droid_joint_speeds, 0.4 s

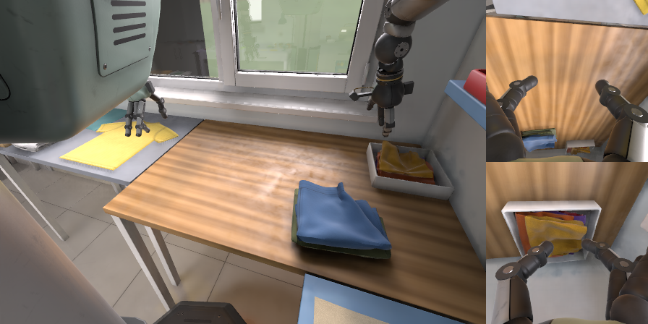R joints 85 74 -108 80 -64 -12 107, 485 -626 156, 9 -24 -97, 98 -16 13, 37, tips 0 -28 145, 23 103 129, 0 27 147, -23 99 132. L joints 94 31 -116 99 -56 1 -40, 525 115 171, 3 -16 -99, 95 -29 8, 79, tips 0 49 145, 23 -103 129, 0 -48 147, -23 -103 129. Torso joints 836. Base. Camera -160 -244 482, 81 8 -58, 6 -100 -5

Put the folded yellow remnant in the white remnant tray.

[0.02, 0.03, 0.09, 0.43, -0.09, -0.16, 0.09, 0.41, 0.000, -0.037, 0.000, 0.000, 0.000, 0.000, 0.000, 0.036, 0.000, 0.000, -0.003, 0.003, 0.05, 0.22, 0.07, 0.18, 0.03, 0.10, -0.03, 0.09, 0.000, 0.034, 0.001, 0.000, 0.000, 0.000, 0.000, -0.037, 0.001, 0.000, 0.000, 0.000, 0.000, 0.000, 0.000, 0.000]
